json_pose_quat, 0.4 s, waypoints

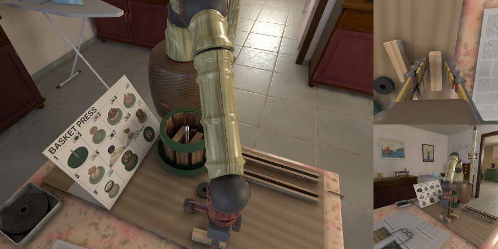R 621 473 829, -1 0 -100, 96 27 -1, 42. Base. Camera 852 516 1519, -60 -36 -71, -52 86 0
{"arm": {"position": [0.621, 0.473, 0.829], "rotation": [0.004, -0.603, -0.797, 0.005], "gripper": 0.042}, "base": [0.000, 0.000, 0.000]}

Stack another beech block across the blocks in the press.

{"arm": {"position": [0.621, 0.473, 0.830], "gripper": 0.017}}
